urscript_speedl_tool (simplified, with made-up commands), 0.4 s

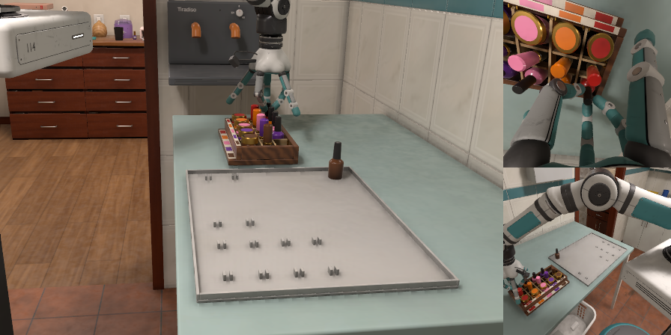R 52 306 1383, 0 100 2, 53 -2 85, 19, tips 0 -19 146, 100 -32 140, 11 14 146, -9 13 146, -100 -32 140. Base. Camera 394, 1 33 94, 100 -3 0

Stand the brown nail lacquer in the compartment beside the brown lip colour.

speedl(in_tool([-0.001, 0.000, -0.023, 0.00, 0.00, 0.00]), a=5)
rq_move(218)
set_thumb([0.000, 0.000, 0.000])
set_index([0.018, -0.007, -0.016])
set_middle([0.000, 0.000, 0.000])
set_ring([-0.002, 0.003, 0.000])
set_little([-0.018, -0.007, -0.016])
set_base([0.000, 0.000, 0.000])
